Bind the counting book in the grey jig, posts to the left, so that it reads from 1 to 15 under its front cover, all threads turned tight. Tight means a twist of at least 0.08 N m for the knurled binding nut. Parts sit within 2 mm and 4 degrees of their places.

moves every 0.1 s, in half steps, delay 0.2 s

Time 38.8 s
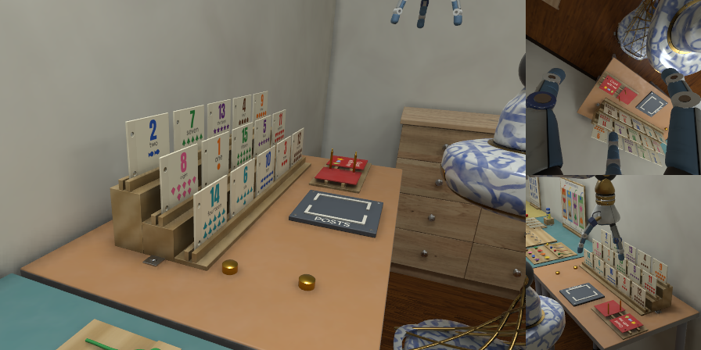C518 R601476505500600499472499404142t500418647i571541647m429541647e657415446

hold
B501503499
B502511498
B504521496
B506531493
B508540491
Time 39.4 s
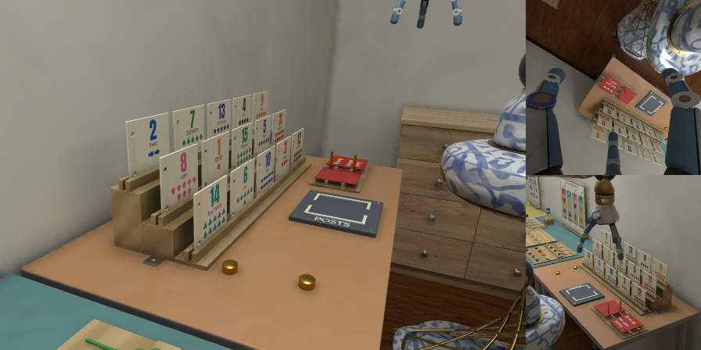C518 R600476503500600499472499404142t500418647i571541647m429541647e656415444

B510548490
B511553489
B511555489
B511555489
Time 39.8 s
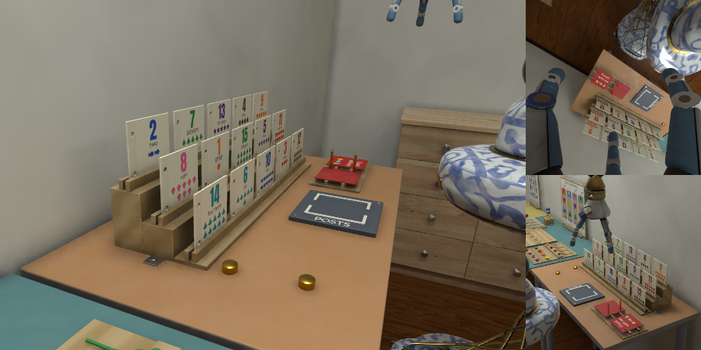C518 R591476485500600499469499405142t500418647i571541647m429541647e645415424

B511554489
B510551489
B509545490
B508538492
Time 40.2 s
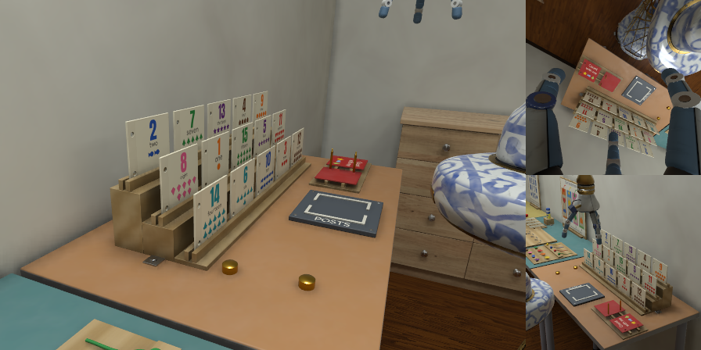C518 R583476468500600499466499406142t500418647i571541647m429541647e636415408

B506529494
B504519496
hold
hold
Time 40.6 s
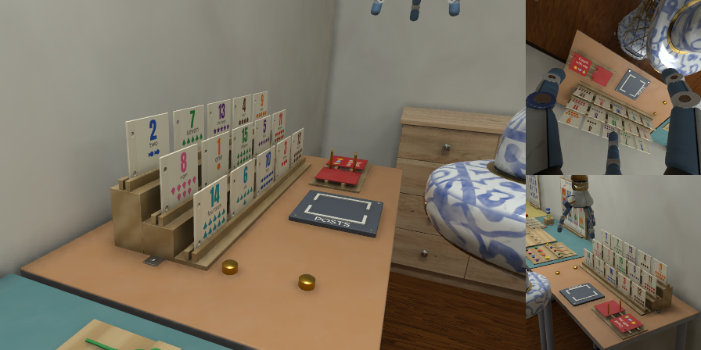C518 R576476456500600499464500407142t500418647i571541647m429541647e626415392

hold
hold
hold
hold
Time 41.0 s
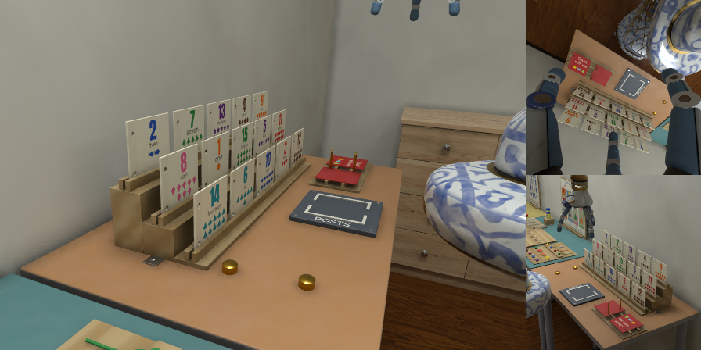C518 R576476456500600499464499407142t500418647i571541647m429541647e626415392

hold
R500500500500502500500
R496502500500506500500
R494506502498512500500
R490512502498520500500
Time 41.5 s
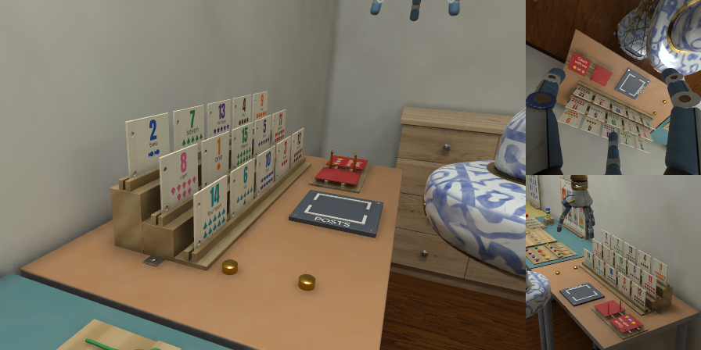C518 R576476456500600499463499407142t500418647i571541647m429541647e626415392

R486516505498530502500
R484518505498536502500
R482520505498542500500
R478526505496550500500
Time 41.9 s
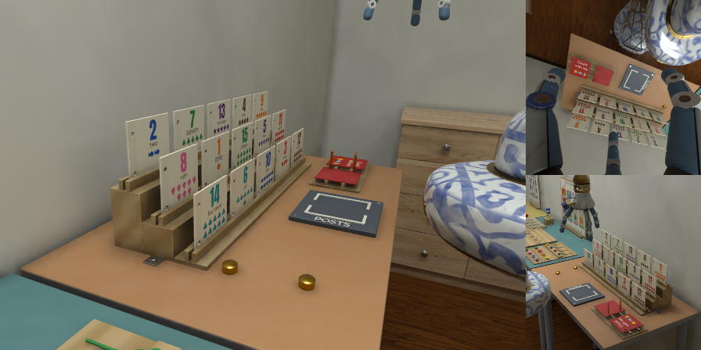C518 R573479457499600498447498415142t500418647i571541647m429541647e624415393

R476530505496556500500
R474532505496562500500
R474534507494568500500
R472538507494576500500
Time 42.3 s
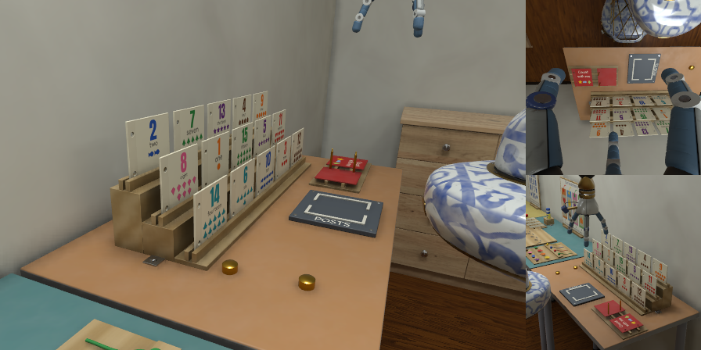C518 R569485458499600496418496442142t500418647i571541647m429541647e619414395

R472542507494580498500
R472546505494584498500
R472548507494590496500
R472548507494594494500
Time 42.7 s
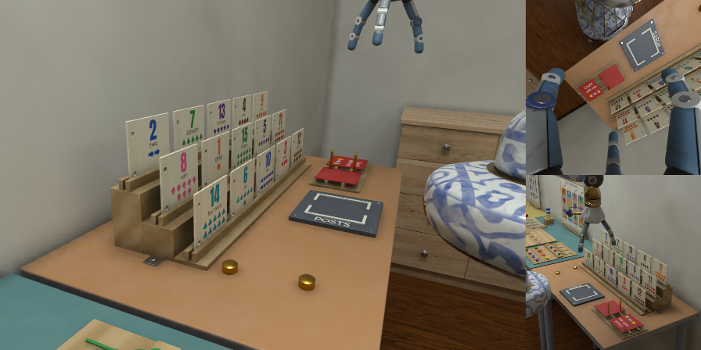C518 R563494459497600492400497497142t500418647i571541647m429541647e613414399

R474550507494596494500
R476550507494598494500e462506512
R478550507494600494500
R478552507496602492500
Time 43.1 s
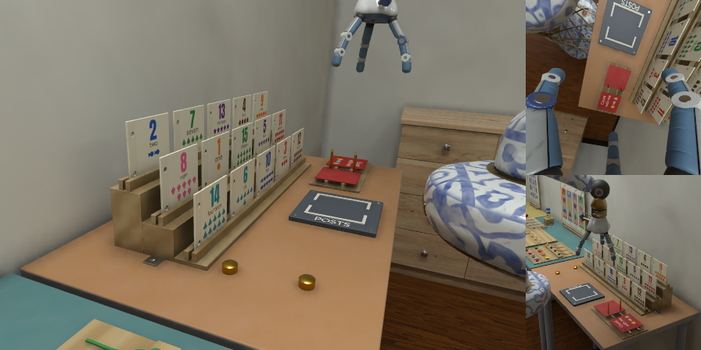C518 R556506461495599490429504570142t500418647i571541647m429541647e603416404

R484554509496602492500
R484554509496602492500
R486552509496600492500
R490550508498598492500
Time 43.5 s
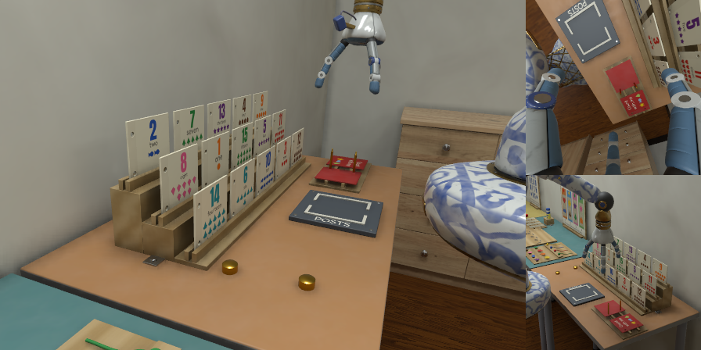C518 R552518463495599491498509600142t500418647i571541647m429541647e594418407

R494548508498596492500
R494546508500594492500e468512509
R496544508500590492500e472512509
R500542508500586492500e472514507
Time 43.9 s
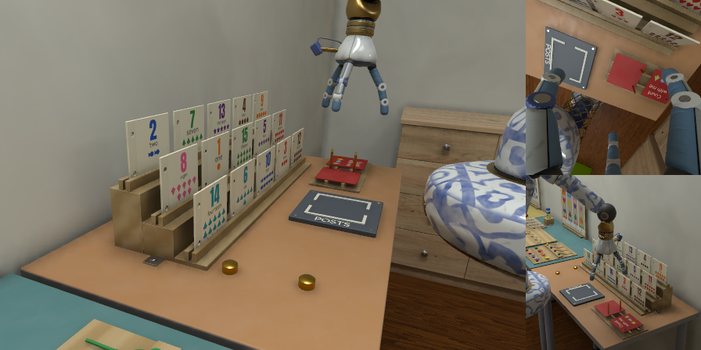C518 R551529465496600493566508575142t500418647i571541647m429541647e586421409

R500538508502580494500e472514505
R502534508502574494500e476512505
R504532506502568496500e478512505
R504530506502560496500e478510503
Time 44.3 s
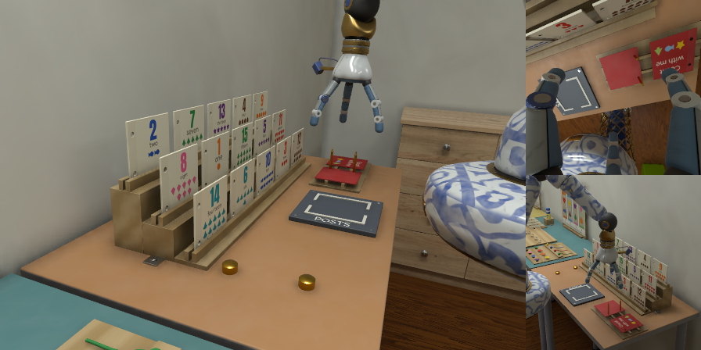C518 R551536466497600495595504530142t500418647i571541647m429541647e581424411

R502524506504554496500e480510503
R504522506504546496500e484508503
R504518504502540498500
R504514504502532500500
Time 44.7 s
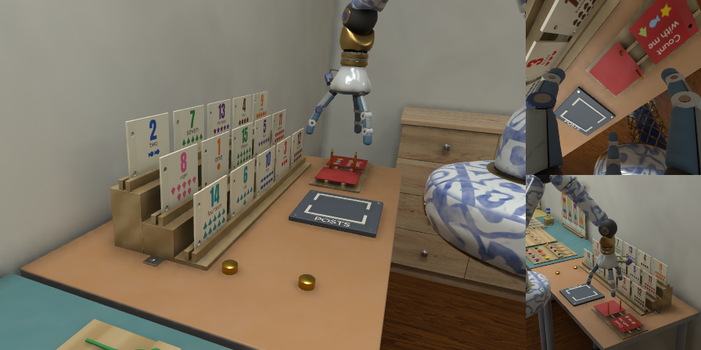C518 R552542468499600498599501486142t500418647i571541647m429541647e576426412

R502508504502522500500
R502504502502514498500
hold
R500502500
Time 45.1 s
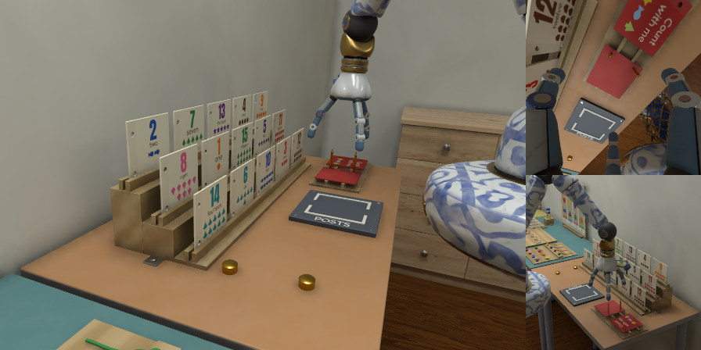C518 R553545469500600500593500464142t500418647i571541647m429541647e573428412

hold
hold
hold
R500536500500500502500t500505500i496498500m504498500
R498570500
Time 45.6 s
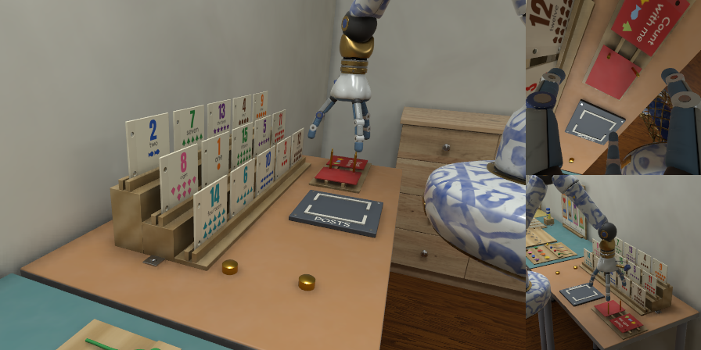C518 R553545469500600500593500464142t500418647i571541647m429541647e573428412

R498570500t500504500i496498500m504498500
R500552498t500503500i497498500m503498500
R502530498t500503500i497498500m503498500
R500512500i499500500m501500500
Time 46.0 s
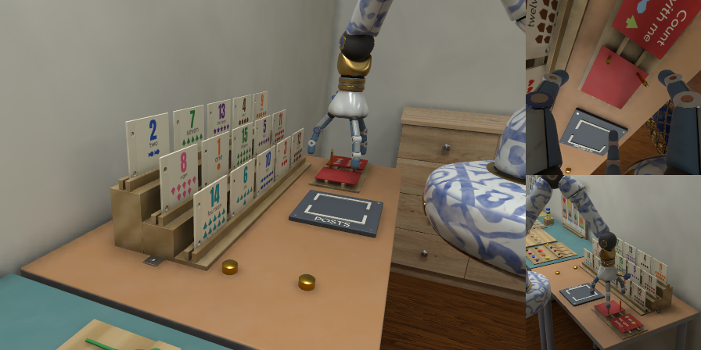C518 R552556469500600500593500464137t500423647i566539647m434539647e568433416

R500504500t500507501i490494502m510494502
R500500500t500500499i499500500m501500500
Rt500505501i492495501m508495501
R500498500498500500500t500498499i504502498m496502498
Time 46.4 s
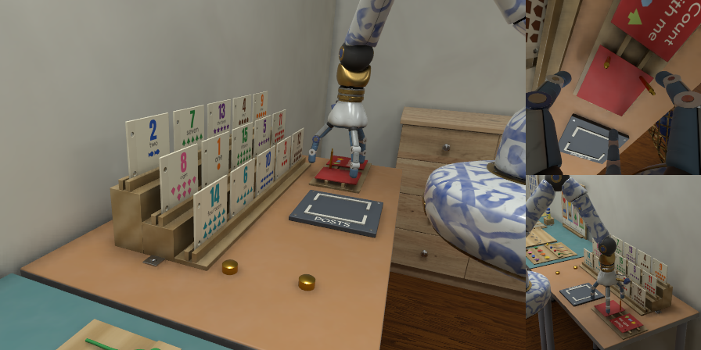C518 R553561469500600500593500464123t500429647i560535648m440535648e566435419

hold
Ri505503499m495503499
hold
hold
